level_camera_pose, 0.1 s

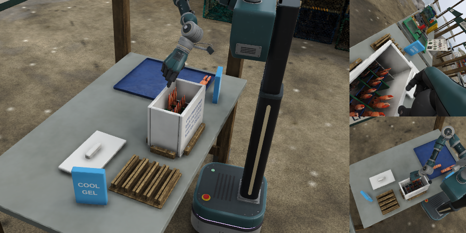R 19 803 1372, -25 96 11, -40 0 -91, 21, tips 14 22 124, 15 72 125, 6 43 74, -10 40 66, -21 39 60. Base. Camera 1063, 2 58 81, 100 -4 0
R505701593475596511460500409021t500500500i500500500m500500500r500500500l500500500 B500500500

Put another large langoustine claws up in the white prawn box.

B498502497
